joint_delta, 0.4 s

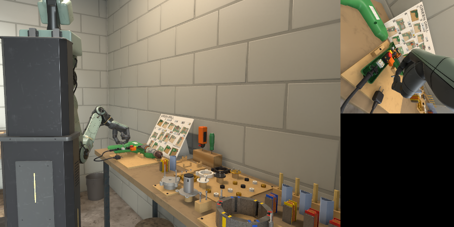R joints 10 13 117 -47 -107 14, 497 -228 92, -32 -29 -90, 56 -83 6, 0, tips 22 43 129, 25 64 131, 8 53 82, -13 49 74. Torso joints 644. Base. Camera -1029 -437 431, 99 -6 -9, -6 -100 1

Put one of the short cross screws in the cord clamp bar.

R439518450515529518500t501503499i501497499m500500500r500500501 B500500500
